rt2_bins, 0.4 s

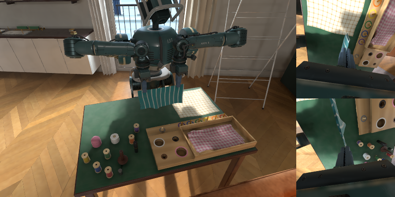R 352 -146 193, 8 0 -100, 100 0 8, 2. L 351 36 193, 9 0 -100, 100 0 9, 2. Base. Camera 1037 -274 666, -78 16 -61, 23 97 -3

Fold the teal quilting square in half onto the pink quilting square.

0 163 153 129 128 114 128 247 163 153 130 129 115 129 247 128 128 128
